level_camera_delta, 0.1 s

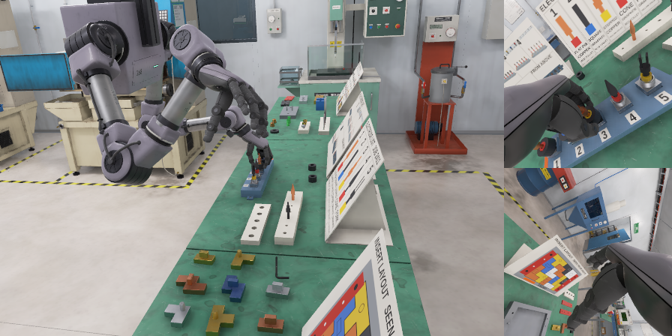R -46 222 727, -9 82 -57, 89 -19 -41, 96, tips 15 -12 123, 26 105 124, 5 106 125, -16 106 122, -40 102 103. L -6 598 1510, -1 100 -1, -98 -1 21, 30, tips 15 -25 124, 23 -71 126, 5 -70 125, -11 -40 65, -27 -38 59. Base. Camera 666, -2 38 93, 100 6 0

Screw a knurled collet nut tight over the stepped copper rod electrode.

R500500501500500500500 L500499500501494499483t500495500i500501500m500505500r500500501l500500501 B500500500
